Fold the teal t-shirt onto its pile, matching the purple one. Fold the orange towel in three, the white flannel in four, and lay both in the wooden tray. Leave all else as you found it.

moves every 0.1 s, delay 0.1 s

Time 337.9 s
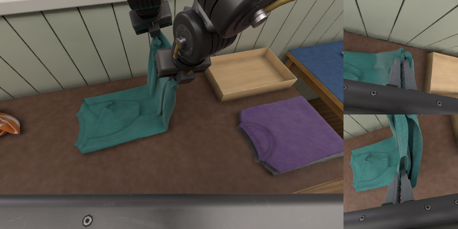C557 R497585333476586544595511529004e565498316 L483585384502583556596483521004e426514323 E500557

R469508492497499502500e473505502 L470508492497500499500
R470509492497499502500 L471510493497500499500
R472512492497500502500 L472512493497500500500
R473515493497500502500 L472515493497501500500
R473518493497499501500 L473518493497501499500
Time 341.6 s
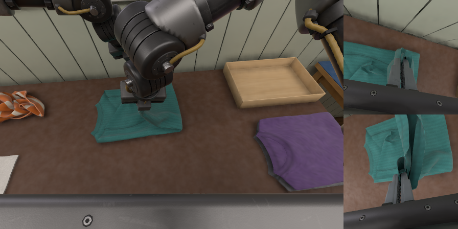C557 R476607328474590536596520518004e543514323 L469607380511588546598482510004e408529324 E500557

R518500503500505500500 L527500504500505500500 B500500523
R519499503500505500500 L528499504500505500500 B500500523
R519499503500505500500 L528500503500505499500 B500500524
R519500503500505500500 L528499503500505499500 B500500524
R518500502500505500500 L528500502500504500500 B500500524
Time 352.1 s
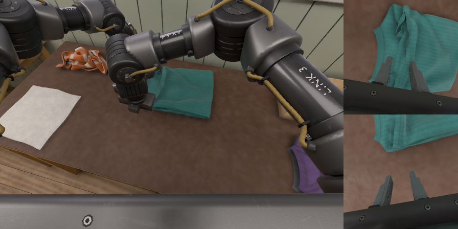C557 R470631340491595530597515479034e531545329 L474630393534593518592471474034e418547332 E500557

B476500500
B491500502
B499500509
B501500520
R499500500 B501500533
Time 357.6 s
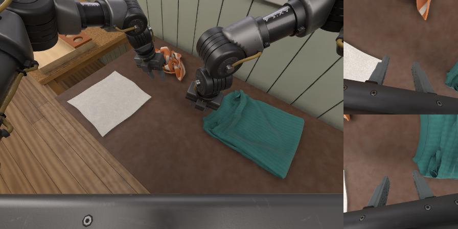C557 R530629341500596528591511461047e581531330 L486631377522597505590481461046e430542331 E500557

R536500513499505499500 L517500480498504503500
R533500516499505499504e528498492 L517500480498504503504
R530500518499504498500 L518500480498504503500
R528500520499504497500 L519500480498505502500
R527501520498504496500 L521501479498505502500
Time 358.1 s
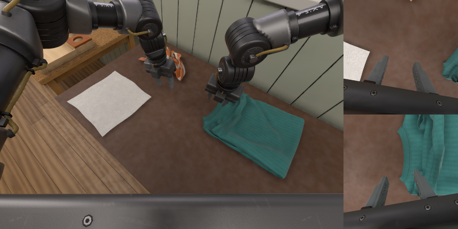C557 R547629349505596526588508454051e595531326 L496631367518598500588484455050e437541331 E500557

R526503521497504496503 L523503477498505501504
R525505521496504496500 L527504474498504501500
R525506520496504495500 L529505473498504500500
R525507520497504495500 L532505472498505500500
R525507520497504495503 L533506472498505501503
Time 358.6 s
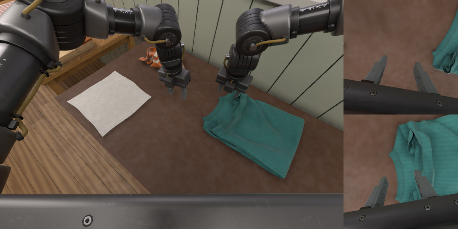C557 R559631359513597520585499448054e598532326 L508633356516599496585484449054e445542331 E500557

R525508520497504495500 L536507470498505501500
R524510519497504495500 L538508468498504500500
R523511519497504496500e491508505 L540509467499504500500
R522511519497504496503 L539508468499504501503
R520510517498504496500 L538507469498505500500
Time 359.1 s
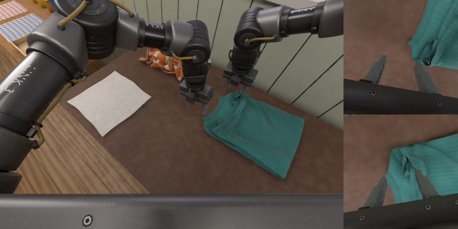C557 R572637370523597512580488442060e595537328 L529638338514599492580484443060e465546327 E500557

R518509514498503496500 L533507472498504500500
R513506511498502497500 L526506479499503500500
R509505508499501498500 L518504485
L509502492500501500500
R501500502500500499500
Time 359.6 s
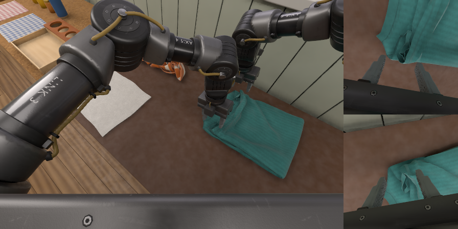C557 R578640375527596508578483439060e591541329 L542641329513599489577483439060e476549323 E500557

hold
hold
hold
R500504500500501501503 L499504500500500500504
R499509500499501503508 L498509500501500501511
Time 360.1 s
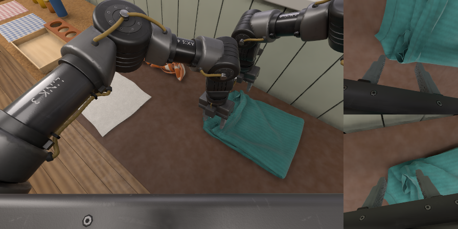C557 R579641376528596508577483439060e591542330 L541641329513599489577483439060e476550323 E500557

R499514500498501504500 L497514500502500502500
R499517500498500505503 L497518500502500502505
R499519500498500505500 L497520501502500502500
R499519500499501504500e506519500 L498520501501500502500
R499518499499501502500e502519500 L499517500
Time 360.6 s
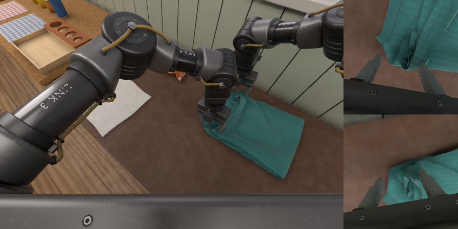C557 R578650376520598505578487439070e592549330 L540650329510599492578487439075e479555322 E500557

R500516499 L500515500
R500512499 L499512500
R500507501 L499507500e499510500
L499505499
hold
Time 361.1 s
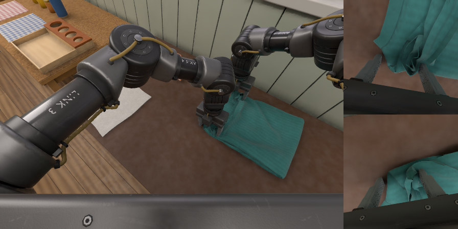C557 R578655376520598504578487438070e592554330 L540655329510599492578487439075e479560322 E500557

hold
R500501500
hold
R500501500500500500492 L501502500500500500491
R502501499499500499500 L502502499499500499500
R503501498498500499483 L503502498499500499481
R503501498498499498500 L505502496498500498500
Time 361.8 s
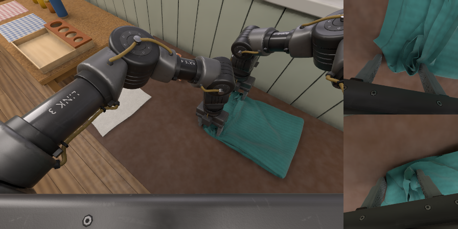C557 R579655375521598503577485438054e592554330 L541655329511599491578486439059e479560322 E500557

R503501498498499498490 L504502497498500498490
R503501497498500497500 L503502497498500497490
R503500498498500497490 L502502497498500497490
R503501498497500497500 L503501498497500497490
R503501498497500496492 L503502498496500497490
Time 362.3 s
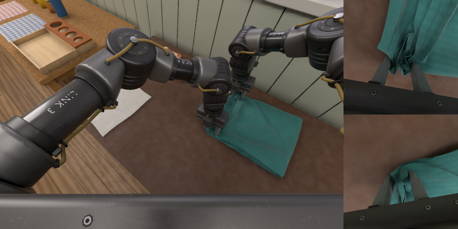C557 R580655374526597499577479440034e588554331 L543655327516598488577480439036e477561323 E500557

R503501498496500495500 L503502498496500495490
R503501498495500493490 L502501497495500494490
R504501498493500491490 L502502497493500492490
R504502498492500490491 L503503497492500491490
R504502498492500490500 L503502497491500490491
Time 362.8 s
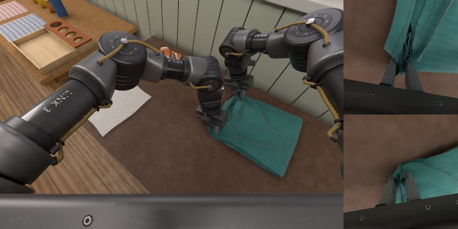C557 R582654373536593491574466442013e580557333 L544655326526594479574466442014e472564325 E500557

R503503497494500492494 L503503498493500491493
R502502499497500496494 L502503499496500495494
L501503499499500499495
L501503499500500501495
L501503499500500501495
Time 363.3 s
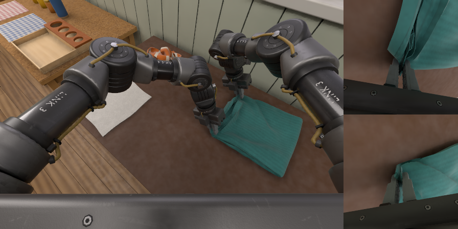C557 R582654373544588485570455445008e567562334 L545654326536589473570455445009e465568326 E500557

hold
hold
R501497500 L501496499
R501489500501500501500 L501487499500500502500
R501478500502500502500 L501477499501500503500
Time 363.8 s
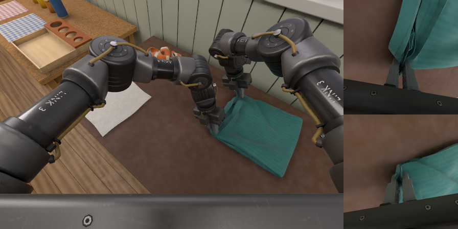C557 R582652372544588485570455445008e569560333 L545652325535590473571456445008e466566326 E500557

R501469500502500503500 L501469499502500503500
R500465500503500503500 L500465499503500503500
R499465499503500503500e517466497 L499465499503500503500
R499464500503500503500e516463495 L500464499503500503500
R499464499503500504500e515463494 L500464499503500503500
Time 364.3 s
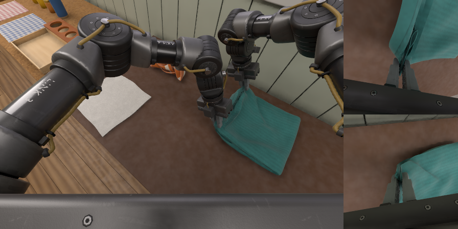C557 R582635372540591490573462443008e579543332 L545635325530593478573463443008e466553327 E500557

R499465498503500504500e516466492 L500465498503500503500
R500465498503500503500e512466491 L499465498503500503500
R500465498503500503500e511467490 L499466498504500503500
R498465498503500504500e512470489 L498466499504499503500
R497464499504501504500 L497465499504500503500
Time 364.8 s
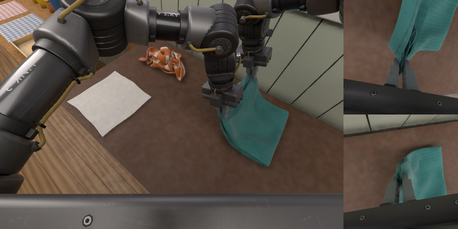C557 R582617372534594495575470441008e586525327 L545617324525595484575470441008e467539326 E500557

R498465499504501504500 L497464499505500504500
R497464499505501505500e511469485 L496463499506501504500
R496463498506501505500e511467483 L495463499507501505500
R495461498506502505500e513470482 L492463500507502505500e504462485
R495462498506502506500e515476482 L491463500507502505500e503456482
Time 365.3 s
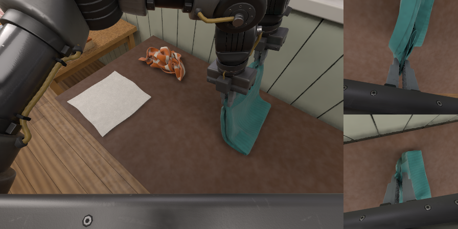C557 R580598371526597503576482437008e592510319 L542599324518598494576482437008e469522320 E500557

R494465498506502506500 L491465500507501505500e502459481
R494468497506502506500 L490467501507501505500e502465482
R493472497506503506500 L489472501507503506500e501468481
R493475496506505506500 L487476502507505506500e501468479
R491478496507507506500 L484479504508508507500e498471480
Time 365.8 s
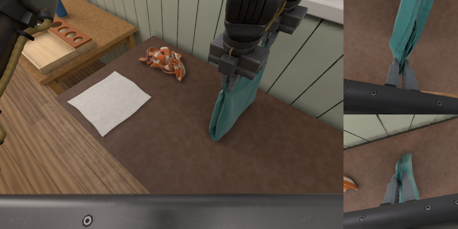C557 R577583369516598513574497432008e600502311 L537583325509599505573497432008e470503311 E500557

R490480496507509507500 L480480507508509507500e495476484
R488481496507510507500e510490487 L476481509507510507500
R487483496506510507500e507487486 L474482511507510507500
R485484496506510507500e506489487 L471484513507509507500
R484484495506509508500e508493489 L470485513507509507500
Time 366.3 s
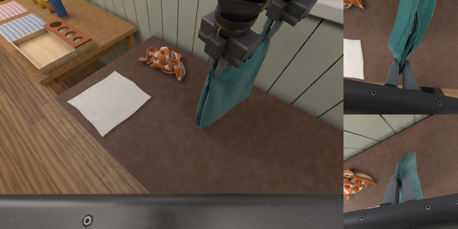C557 R572574367508597521562512423008e604497306 L526574329500599516562512422008e466494305 E500557

R483485494507509508500 L468485514507510507500e483478486
R484486494507510507500 L469486515507510507500e483477484
R483488494506510507500 L469487514507510506500e482481486
R482489494506510507500 L469489514507510506500
R481490493505510506500 L469490514506511505500
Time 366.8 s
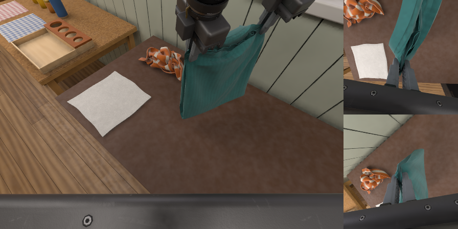C557 R562567364499595533544530415008e608494301 L509567337493595529544530415008e456483298 E500557

R480490492505510505500 L471490514505511504500
R478491491504511505500 L470490514505512503500
R477491490504511505500 L469491513505512503500
R475491489504511505500 L469492513505512503500
R474492489504511504500 L469492514504512503500
